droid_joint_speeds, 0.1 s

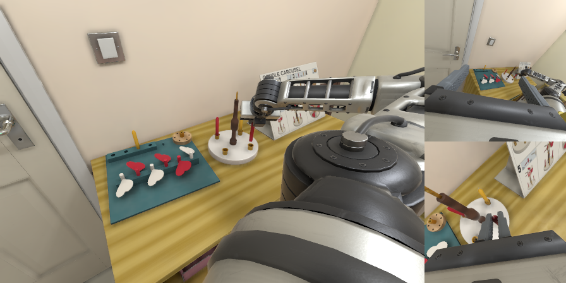R joints 81 120 -94 120 -135 62 77, 269 -636 154, 32 -60 -73, -88 -48 0, 12. L joints 61 33 13 126 -81 94 24, 345 166 499, 45 -88 -17, -86 -48 20, 110. Torso joints 419. Base. Head -58 37. Camera 87 -74 487, 43 -68 -60, -84 -54 0

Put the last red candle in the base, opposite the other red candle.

[-0.02, -0.02, -0.16, -0.03, -0.14, -0.13, 0.13, 0.92, 0.00, 0.00, 0.00, 0.00, 0.00, 0.00, 0.00, 0.00, 0.000, 0.000, 0.000, 0.00, 0.00, 0.00]
